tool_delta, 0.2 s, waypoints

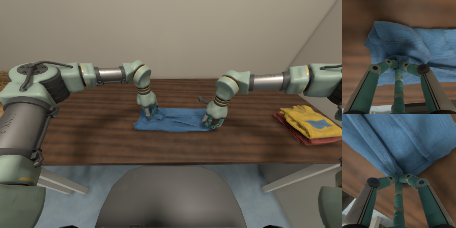R 197 456 372, -7 100 0, 96 7 26, 2, tips 0 -10 146, 7 4 146, -8 4 147. L -112 447 441, 6 100 0, 86 -6 50, 2, tips 0 8 146, 9 -5 146, -8 -5 147. Base. Head 0 45. Camera 1286, 0 71 70, 100 0 0

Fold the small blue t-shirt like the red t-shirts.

R505501500500500500524t500487501i513507501m488507500 L504503502500500500524t500515501i511494501m488494500 B500500500
